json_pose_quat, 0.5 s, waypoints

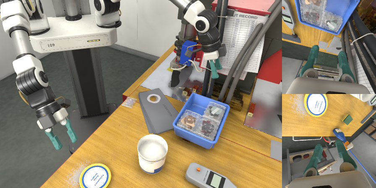R 711 -39 234, 54 30 -79, -1 94 34, 35. L 555 528 289, 27 31 -91, -75 66 0, 51. Camera 1123 88 737, -73 18 -65, 24 97 0
{"right": {"position": [0.711, -0.039, 0.234], "rotation": [0.279, 0.044, 0.944, 0.169], "gripper": 0.035}, "left": {"position": [0.555, 0.528, 0.289], "rotation": [0.189, -0.405, 0.890, 0.087], "gripper": 0.051}}

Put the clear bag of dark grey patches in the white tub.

{"right": {"position": [0.711, -0.039, 0.106]}, "left": {"position": [0.556, 0.529, 0.161]}}
